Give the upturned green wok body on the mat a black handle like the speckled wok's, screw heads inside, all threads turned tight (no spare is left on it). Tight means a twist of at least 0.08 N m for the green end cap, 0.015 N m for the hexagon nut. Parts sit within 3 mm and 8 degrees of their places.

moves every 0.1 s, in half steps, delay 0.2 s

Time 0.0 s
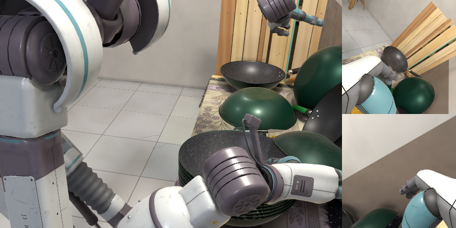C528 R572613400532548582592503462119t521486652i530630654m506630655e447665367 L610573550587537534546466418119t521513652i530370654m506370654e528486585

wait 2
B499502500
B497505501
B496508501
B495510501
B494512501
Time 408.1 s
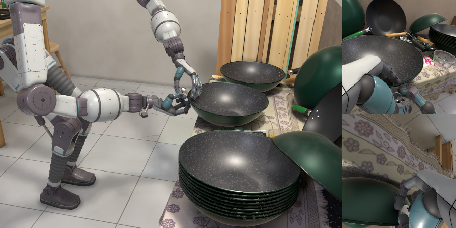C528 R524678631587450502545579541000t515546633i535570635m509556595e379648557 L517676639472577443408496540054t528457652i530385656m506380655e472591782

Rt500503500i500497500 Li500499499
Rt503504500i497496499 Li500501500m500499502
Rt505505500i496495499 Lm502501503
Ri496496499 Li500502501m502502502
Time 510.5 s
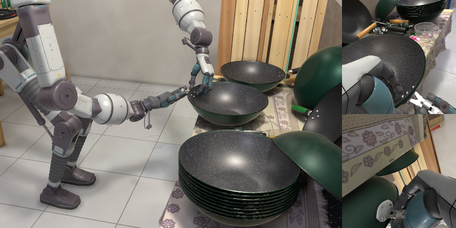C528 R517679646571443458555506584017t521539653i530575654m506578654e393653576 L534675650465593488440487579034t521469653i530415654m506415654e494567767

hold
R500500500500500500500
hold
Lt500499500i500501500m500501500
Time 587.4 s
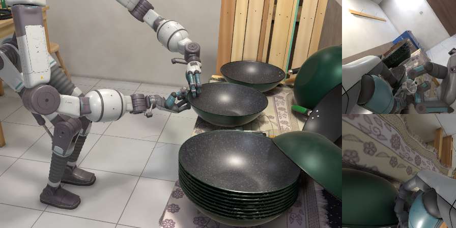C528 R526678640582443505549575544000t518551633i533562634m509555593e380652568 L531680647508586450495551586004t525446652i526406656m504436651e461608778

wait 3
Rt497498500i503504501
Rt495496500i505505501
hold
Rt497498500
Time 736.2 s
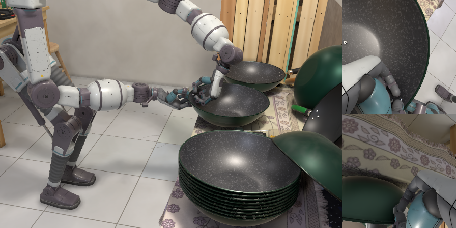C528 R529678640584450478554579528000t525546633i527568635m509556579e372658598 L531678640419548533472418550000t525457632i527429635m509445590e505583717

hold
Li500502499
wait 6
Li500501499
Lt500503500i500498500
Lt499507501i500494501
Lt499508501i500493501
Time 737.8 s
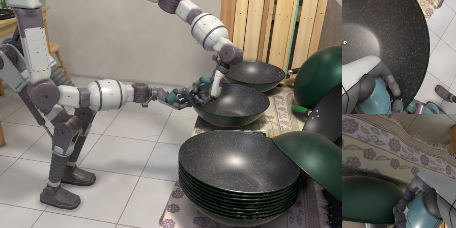C528 R529678640584450478554579528000t525546633i527568635m509556579e372658598 L531678640419548533472418550003t524459633i528426636m509445590e505583717

hold
Li499499500m500500502
Lm500500503
Lt500499500i499499500
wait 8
Rt500507497
hold
hold
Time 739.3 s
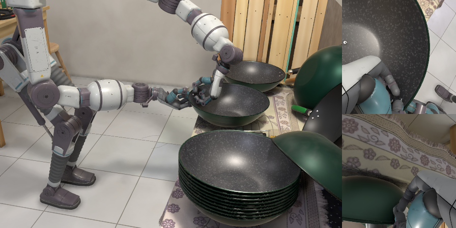C528 R529678640584450478554579528000t525547633i527568635m509556579e372658598 L531678640419548533472418550003t524458633i527425636m509445593e505583717

L498500500t500499500i500502500
L496502501500500502500t501495500i501505500
Li501505500
Li501505500
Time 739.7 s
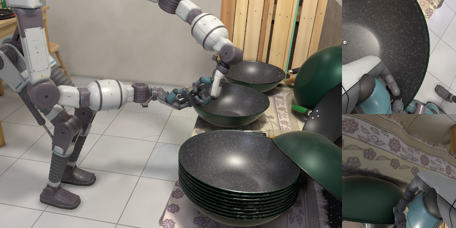C528 R529678640584450478554579528000t525547633i527568635m509556579e372658598 L531678640419548533472418550002t524458633i527426636m509445593e505583717

Lt500497501i501505500
Lt500501500i500501499
Lt500499499i500502498m500500498
Lt500497497i500503497m500501496
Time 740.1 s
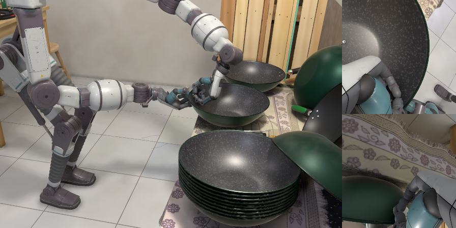C528 R529678640584450478554579528000t525547633i527568635m509556579e372658598 L531678640418547533472418549000t525454634i528431636m509445593e505584717

hold
Lt500495498i501505498m500500496
Lm500500496
Lm500500496
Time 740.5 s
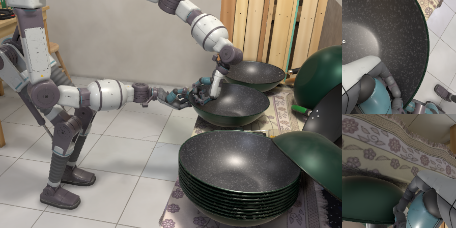C528 R529678640584450478554579528000t525547633i527568635m509556579e372658598 L531678640418547533472418549000t524454633i527431635m509446588e505584717

Lt501495498m500500501
Lt500502499i501498499m500500504
Lt499505500i500495500m500499506
Lm500499505
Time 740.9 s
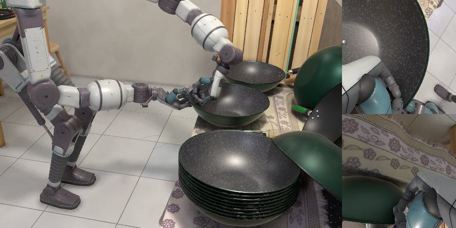C528 R529678640584450478554579528000t525547633i527568635m509556579e372658598 L531678640418547533472418549000t524455633i528431635m509446589e505584717

Lt500504500m500499504
Lt501502500i499499500m500500503
Lm500500503
Lt501498500i500502499
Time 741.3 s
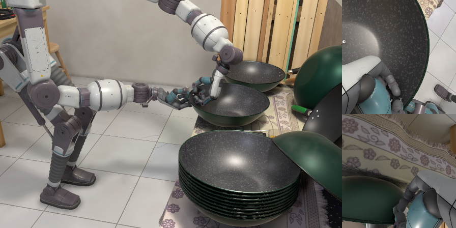C528 R529678640584450478554579528000t525547633i527568635m509556579e372658598 L531678640418547533472418549003t524459632i527426635m509445595e505584717

Lt501495500i501505499
Lt501491499i501509498m500499501
Lt500491498i501509498
Lm500499501
Lt499494498
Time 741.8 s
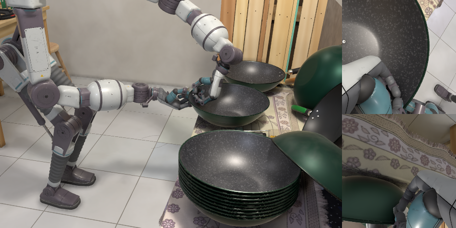C528 R529678640584450478554579528000t525547633i527568635m509556579e372658598 L531678640418547533472418550000t525454633i527431635m509445596e505584717

Lt498493498i502506497
Li503507497m499500501
Lt497492497
Li503508497
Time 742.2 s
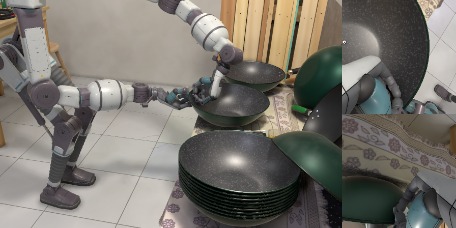C528 R529678640584450478554579528000t525547633i527568635m509556579e372658598 L531678640418547533472418550000t523453633i529432636m509444596e505584717

Lt498493498
Lt498496499i501506498
Lt495502502i502501501
Lt495504502i504499501
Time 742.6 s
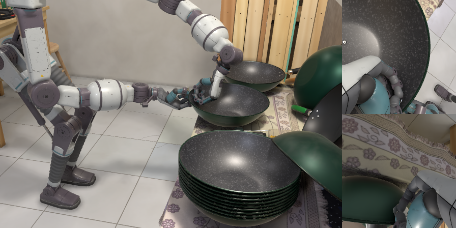C528 R529678640584450478554579528000t524547633i527568635m509556579e371658599 L531679640418547533472418549000t519446631i533435635m508444597e505584716

Lt494506501i505497500
Lt496506501i503497500
Lt501507500i498495499
Lt507507500i493494500
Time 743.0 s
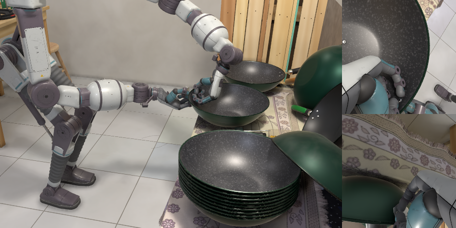C528 R529678640584450478554579528000t524547633i527568635m509556579e372658598 L531678640418547533472418549000t514452633i537433635m508444597e505584717

Lt511506500i491495500
L500500500t509503500i493498500
Lt505498500i496503499
Lt502493499i499507499
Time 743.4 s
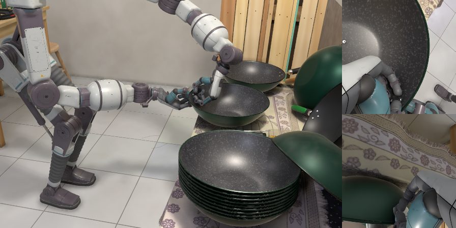C528 R529678640584450478554579528000t524547633i527568635m509556579e372658598 L531678640418547533472418549002t523458632i529427635m508444597e505584717

Lt502491498i501509498
Lt500493498i501507498
Lt499494498
Lt498494498i501506497
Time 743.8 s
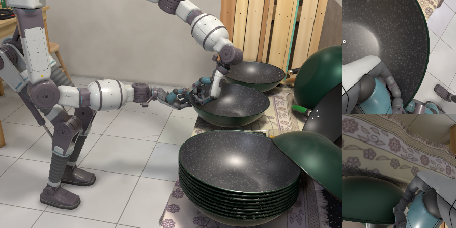C528 R529678640584450478554579528000t525547633i527568635m509556579e372658598 L531678640418547533472418550000t525454632i528431636m508444597e505584717

Lt498493498i503507497
Lt497496499
Lt497496499i503506498
Li502507498
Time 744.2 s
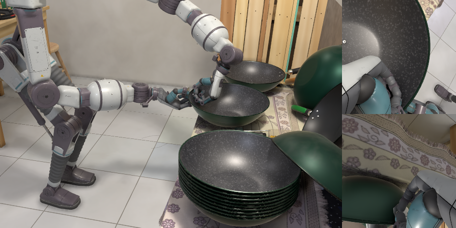C528 R529678640584450478554579528000t524547633i527568635m509556579e372658599 L531679640418547533472418549000t523449631i530433635m508444597e505584717

Lt498496500
hold
Lt495503502i502500500
Lt493506501i504497500
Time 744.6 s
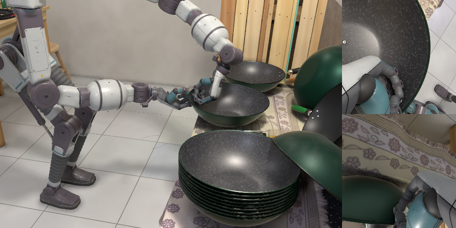C528 R529678640584450478554579528000t524547633i527568635m509556579e371658599 L531679640418547533472418549000t519446631i533436635m508444597e505584716

hold
Lt499507501i501495500
Lt505507500i496494500
Lt510507500i492494500
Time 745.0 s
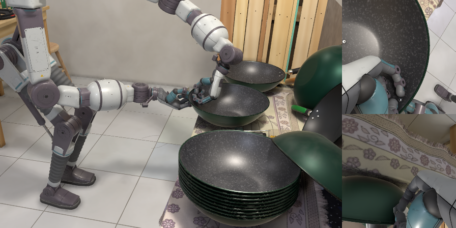C528 R529678640584450478554579528000t524547633i527568635m509556579e372658598 L531678640418547533472418549000t514453633i537431635m508444597e505584717

Lt510505500i491496500
Lt507500500i494501500
Lt503495499i498506499
Lt502491498i501509498
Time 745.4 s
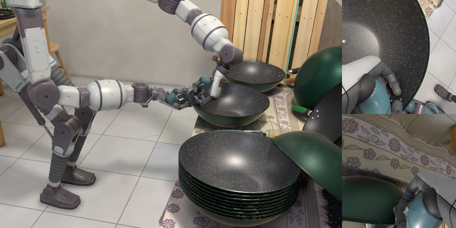C528 R529678640584450478554579528000t524547633i527568635m509556579e372658598 L531678640418547533472418549001t525458632i527427635m508444597e505584717

Lt500492499i501509498
Lt499494499
Li501506497
Lt498494498i502507497
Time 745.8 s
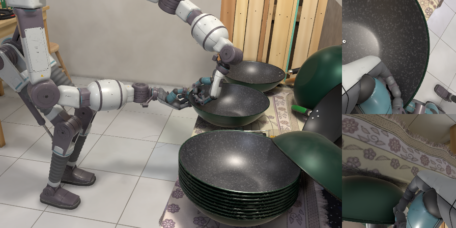C528 R529678640584450478554579528000t524547633i527568635m509556579e372658598 L531678640418547533472418550000t525454633i527431636m508444597e505584717

Lt498494498i503507497
Lt497496499i503506498
Lt497496499i503506498
Lt497495499
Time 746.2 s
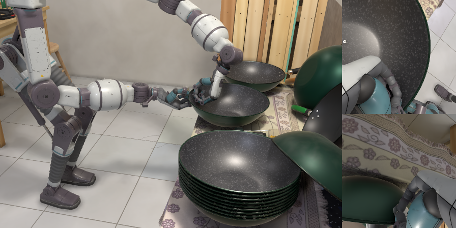C528 R529678640584450478554579528000t524547633i527568635m509556579e372658599 L531679640418547533472418549000t522449631i530434635m508444597e505584717

Li501507497
Lt496502502i502501500
Lt494505502i504499500
Lt494506501i504497500
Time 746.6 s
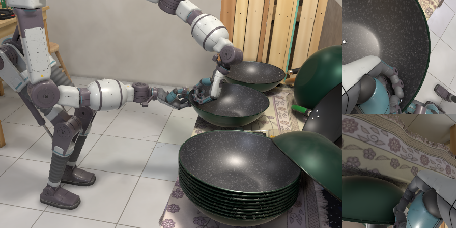C528 R529678640584450478554579528000t524547633i527568635m509556579e371658599 L531679640418547533472418549000t518447632i534436635m508444597e505584716

Lt497507501i502496500
Lt502507500i497494500
Lt508507500i492494500
Lt510506500i490495500
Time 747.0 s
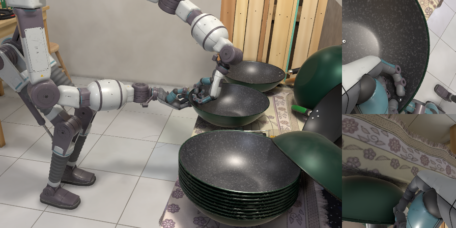C528 R529678640584450478554579528000t524547633i527568635m509556579e372658598 L531678640418547533472418549000t514453633i537431635m508444597e505584717

Lt508502500i493499500
Lt505497499i497504499
Lt503492499i501508499
Lt502491498i501509498
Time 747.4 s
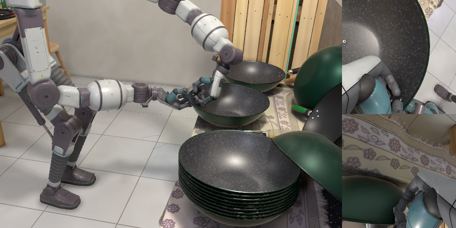C528 R529678640584450478554579528000t524547633i527568635m509556579e372658598 L531678640418547533472418549001t524457632i527428635m508444597e505584717

Lt499493499
Li501506497
Lt498494498
Lt498494498i503506497
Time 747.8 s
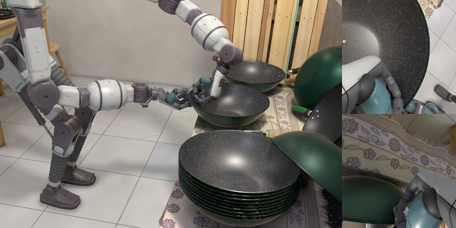C528 R529678640584450478554579528000t524547633i527568635m509556579e372658598 L531678640418547533472418550000t524453632i527432636m508444597e505584717

Lt497496499i503506498
Lt497496499i503506498
Lt497496499i502507498
Lt498496499
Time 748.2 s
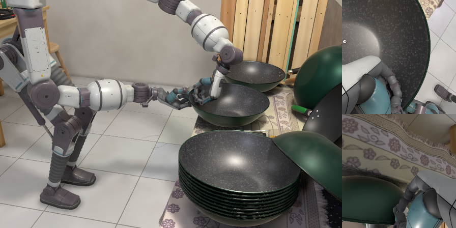C528 R529678640584450478554579528000t524547633i527568635m509556579e372658599 L531679640418547533472418549000t521448631i531434635m508444597e505584717

Li500506498
Lt495504502i503499501
Lt493506502i504497501
Lt495507502i504496501
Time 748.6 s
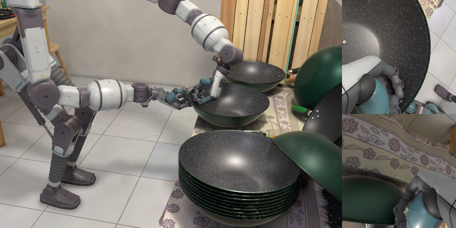C528 R529678640584450478554579528000t524547633i527568635m509556579e371658599 L531679640418547533472418549000t518446631i534436635m508444597e505584716

Lt500507501i500495500
Lt506507500i494494499
Lt510507500i491494500
Rt500507496i501494497 Lt509504500i491497500
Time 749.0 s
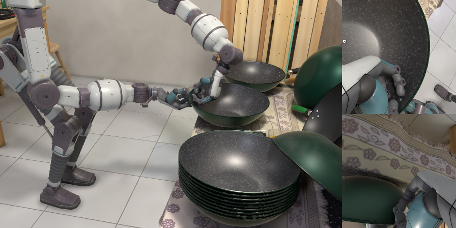C528 R529678640584450478554579528000t524547633i527568635m509556579e372658598 L531678640418547533472418549000t516454633i535430635m508444597e505584717

Lt506499500i495502500
Lt503494499i499507499
Lt502491498i501509498
Lt500492498i501508497
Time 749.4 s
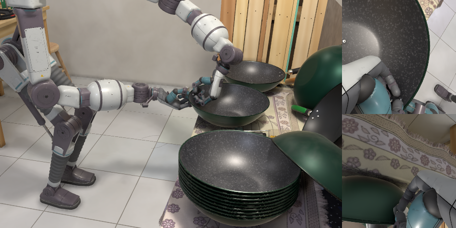C528 R529678640584450478554579528000t524547633i527569635m509556579e372658598 L531678640418547533472418549000t525454632i527431635m508444597e505584717

Lt499494498
Li502506497
Lt498493498
Lt497493498i503507497
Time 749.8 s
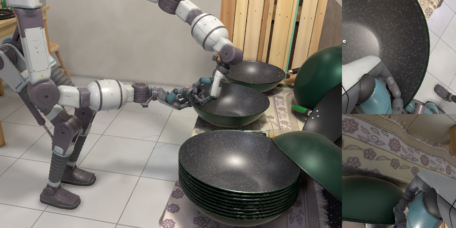C528 R529678640584450478554579528000t524547633i527569635m509556579e372658598 L531678640418547533472418550000t524454633i527431636m508444597e505584717

Lt497492498i503508497
hold
Lt498492497i501509496
Lt499491498i500509496
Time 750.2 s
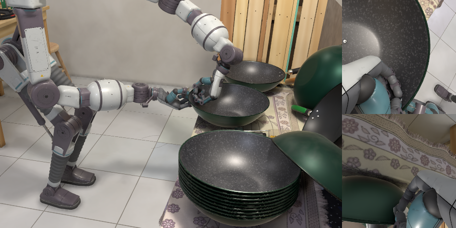C528 R529678640584450478554579528000t524547633i527569635m509556579e372658598 L531678640418547533472418550000t520452633i532432637m508444597e505584717

Lt496497499i503503498
Lt494500499i504501498
Li504499498
Lt498504500i501496500
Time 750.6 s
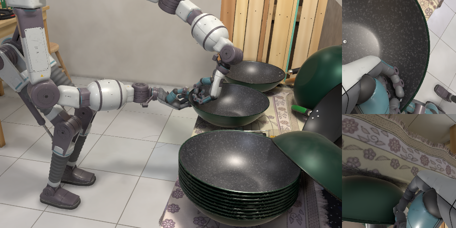C528 R529678640584450478554579528000t524547633i527569636m509556579e372658598 L531678640418547533472418550000t516451633i536434636m508444597e505584717

Lt504506500i496494500
Lt509507500i492494500
Lt510506500i490496500
Lt508501500i494500500
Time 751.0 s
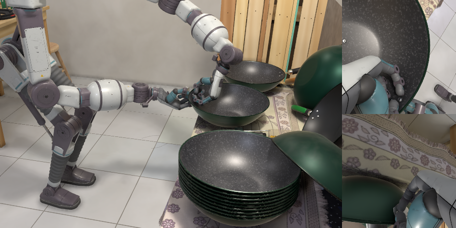C528 R529678640584450478554579528000t524547633i527569636m509556579e372658599 L531678640418547533472418549000t518456632i533428635m508444597e505584717

Lt504496499i497505499
Lt502491499i500509498
Lt500491498i501509497
Lt499494499i501506498
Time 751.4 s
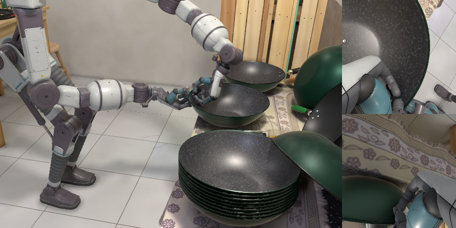C528 R529678640584450478554579528000t524547633i527569636m509556579e372658599 L531678640418547533472418550000t525454632i527431635m508444597e505584717

hold
Lt498497499i502505498
Lt498497499
Lt497496499i503506498
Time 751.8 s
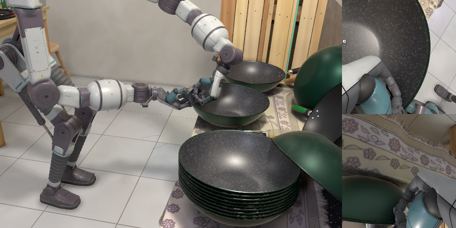C528 R529678640584450478554579528000t524547633i527569636m509556579e372658599 L531679640418547533472418549000t524450631i528433635m508444597e505584717

Lt497496499i503506498
Lt497496499i502507498
Lt498496500
Lt496502502i502501500
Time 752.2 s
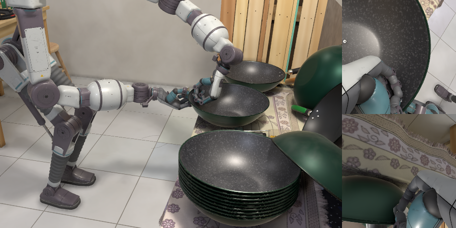C528 R529678640584450478554579528000t524547633i527569636m509556579e371658599 L531679640418547533472418549000t520447631i533435635m508444597e505584716

Lt495504502i504499500
Lt494506501i505497500
Lt496506501i503496500
Lt501507500i499495500
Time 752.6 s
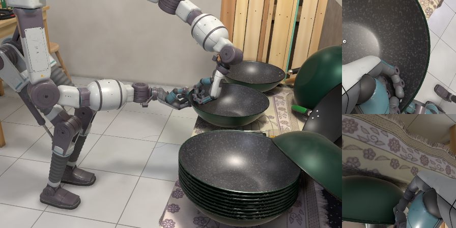C528 R529678640584450478554579528000t524547633i527569636m509556579e371658599 L531678640418547533472418549000t516449632i536434635m508444597e505584717

Lt507507500i493494500
Lt510506500i490495500
Lt509503500i492498500
Lt505498500i496503500
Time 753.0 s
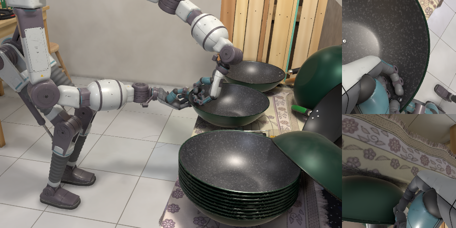C528 R529678640584450478554579528000t524547633i527569636m509556579e372658599 L531678640418547533472418549002t522458632i530427635m508444597e505584717

Lt503493499i500507499
Lt502491498i501509498
Lt500493498
Lt499494498i501506497
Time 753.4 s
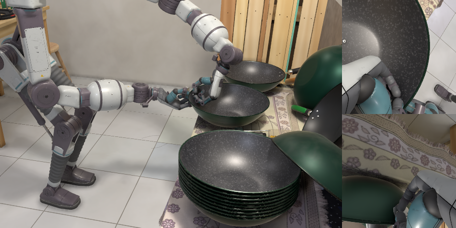C528 R529678640584450478554579528000t524547633i527569636m509556579e372658598 L531678640418547533472418550000t526454632i528431635m508444597e505584717

Lt498494498
Lt498493498i502507497
Lt498493498i503507497
Lt498493498
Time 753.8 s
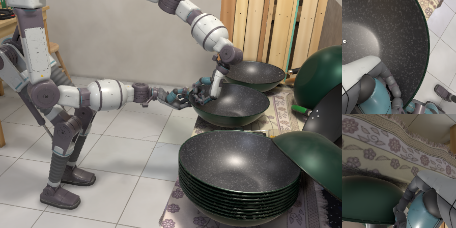C528 R529678640584450478554579528000t524547633i527569636m509556579e372658598 L531678640418547533472418549000t523451632i529433635m508444597e505584717

Lt498496499i502506498
Lt498496499
hold
Lt495503501i502500500
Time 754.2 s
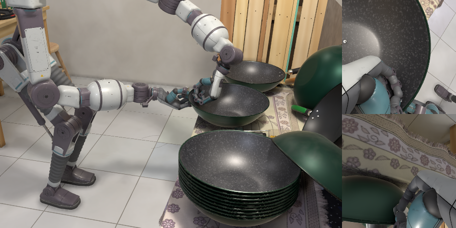C528 R529678640584450478554579528000t524547633i527569636m509556579e371658599 L531679640418547533472418549000t520447631i532435635m508444597e505584716

Lt494506501i505497500
Lt494507501
Lt499507501i501495500
Lt504507501i495495500
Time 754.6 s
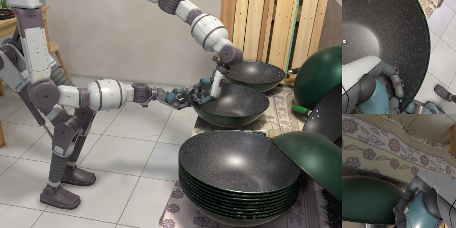C528 R529678640584450478554579528000t524547633i527569636m509556579e372658599 L531678640418547533472418549000t515451632i536433635m508444597e505584717

Lt509506500i492495500
Lt509504500i492497500
Lt506499500i495501500
Lt503494499i498506499
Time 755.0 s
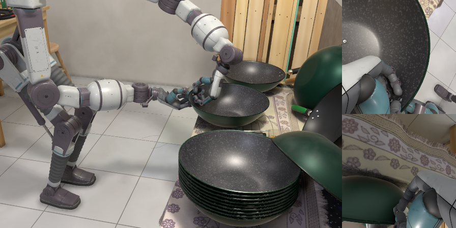C528 R529678640584450478554579528000t524547633i527569636m509556579e372658599 L531678640418547533472418549003t522459633i529427635m508444597e505584717

Lt502490498i501509498
Lt500492498i501509498
hold
hold
